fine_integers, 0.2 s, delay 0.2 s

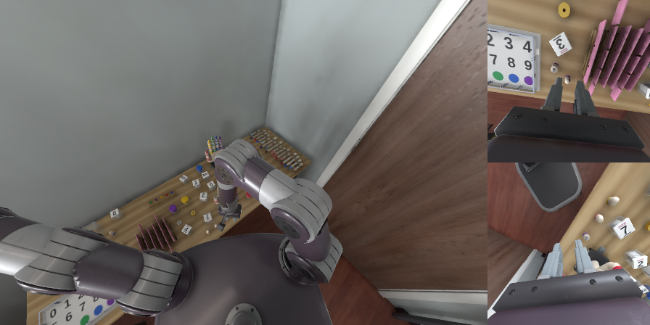R 291 8 113, 0 0 -100, 30 95 0, 26. L 174 477 121, 0 0 -100, 50 -87 0, 26. Base. Camera 15 -9 903, 60 -9 -79, -15 -99 0
29127,828,11273,-4758,-31012,51,2649,17450,47710,12056,-30341,-8079,44,2650,0,0,0

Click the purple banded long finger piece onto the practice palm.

29169,83,11306,-4345,-31069,82,2649,17265,48127,11531,-30319,-8217,65,2650,0,0,0
